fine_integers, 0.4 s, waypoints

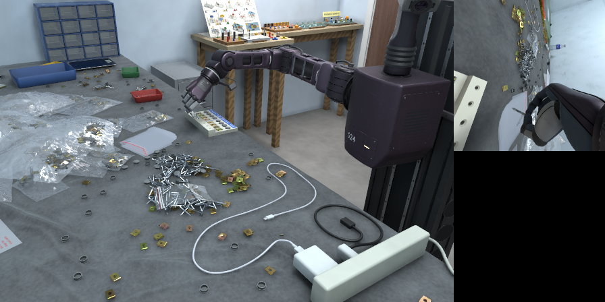R 482 -396 85, 54 -31 -78, 50 87 0, 0, tips 15 32 90, 16 44 92, 6 38 54, -8 36 48, -18 35 43. Base. Camera 726 705 512, -29 -84 -45, -95 32 1
48164,-39579,8459,6420,23946,-2209,0,1475,3228,9033,1631,4368,9185,558,3785,5376,-845,3573,4760,-1810,3454,4304,0,0,0

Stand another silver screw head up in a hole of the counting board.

44087,-44776,6992,6603,21583,-3192,0,1523,3677,8823,1686,3970,8964,559,3733,5321,-855,3522,4698,-1772,3459,4333,0,-9,-1
